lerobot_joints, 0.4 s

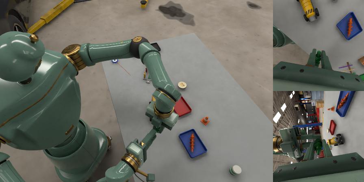R joints 71 18 -57 89 -85 39 -152, 582 106 166, 17 98 -10, 10 -12 -99, 25. L joints 119 29 -94 79 -110 111 -83, 589 144 164, -1 -11 -99, 99 -13 0, 18. Torso joints 211. Camera 670 -154 825, -30 51 -80, 88 48 -3
{"right_j1.pos": 71.4, "right_j2.pos": 18.3, "right_j3.pos": -57.3, "right_j4.pos": 88.8, "right_j5.pos": -85.3, "right_j6.pos": 38.8, "right_j7.pos": -152.4, "right_grip.pos": 23, "left_j1.pos": 118.5, "left_j2.pos": 29.0, "left_j3.pos": -93.8, "left_j4.pos": 79.1, "left_j5.pos": -109.9, "left_j6.pos": 111.3, "left_j7.pos": -83.2, "left_grip.pos": 16, "t1.pos": 211.0}

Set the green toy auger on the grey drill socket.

{"right_j1.pos": 71.5, "right_j2.pos": 18.2, "right_j3.pos": -57.3, "right_j4.pos": 88.7, "right_j5.pos": -85.2, "right_j6.pos": 38.9, "right_j7.pos": -152.4, "right_grip.pos": 0, "left_j1.pos": 118.5, "left_j2.pos": 29.0, "left_j3.pos": -93.8, "left_j4.pos": 79.1, "left_j5.pos": -109.9, "left_j6.pos": 111.2, "left_j7.pos": -83.1, "left_grip.pos": 37, "t1.pos": 211.0}
